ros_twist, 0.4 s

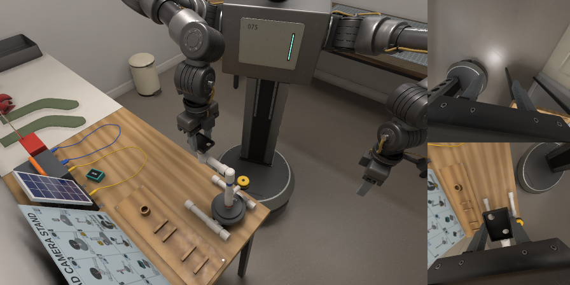R 557 -110 1057, 0 0 -100, -91 41 0, 47. L 480 374 944, 0 0 -100, 95 -31 0, 60. Base. Camera 1012 90 1587, -64 -23 -73, -31 95 -2

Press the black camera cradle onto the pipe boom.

right_twist: {linear: {x: -0.002, y: -0.001, z: -0.009}, angular: {x: 0.00, y: 0.00, z: 0.00}}
right_gripper: {position: 0.037}
left_twist: {linear: {x: 0.000, y: 0.000, z: 0.000}, angular: {x: 0.00, y: 0.00, z: 0.00}}
left_gripper: {position: 0.060}
cmd_vel: {linear: {x: 0.000, y: 0.000}, angular: {z: 0.000}}
